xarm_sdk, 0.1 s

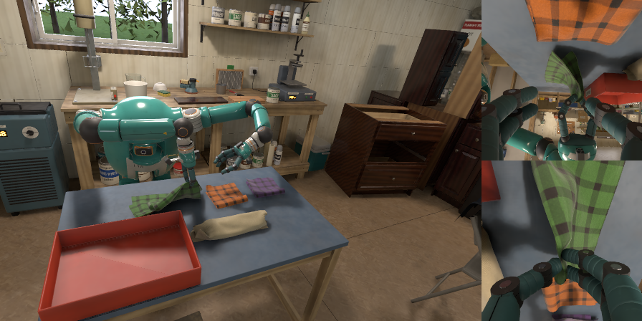R 506 125 110, -1 15 -99, -100 -3 1, 0, tips 0 -7 143, 12 8 145, -12 8 145. L 460 266 137, 1 -82 -57, 100 2 0, 57, tips 0 38 146, 12 -37 146, -12 -37 147. Base. Camera 1376 -113 689, -79 40 -46, 40 91 11
right.set_servo_cartesian([505.7, 125.1, 109.9, 179.5, 8.8, -88.5])
right.set_gripper_position(0)
right.move_thumb(0.0, -7.1, 142.7)
right.move_index(11.5, 8.1, 145.0)
right.move_middle(-11.5, 8.0, 144.7)
left.set_servo_cartesian([459.6, 266.1, 137.4, 179.9, 55.0, 90.8])
left.set_gripper_position(387)
left.move_thumb(0.0, 37.9, 145.6)
left.move_index(11.5, -36.7, 146.3)
left.move_middle(-11.5, -36.5, 146.6)
base.move(0.0, 0.0, 0.0)

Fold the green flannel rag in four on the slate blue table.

right.set_servo_cartesian([499.6, 125.3, 124.0, 179.9, 11.5, -88.4])
right.move_thumb(0.0, 8.7, 133.7)
right.move_index(11.5, -6.4, 138.1)
right.move_middle(-11.5, -5.3, 138.7)
left.set_servo_cartesian([461.4, 263.2, 134.9, 179.7, 55.5, 90.7])
left.set_gripper_position(391)
left.move_thumb(0.0, 37.8, 145.6)
left.move_index(11.5, -37.0, 146.3)
left.move_middle(-11.5, -36.9, 146.7)
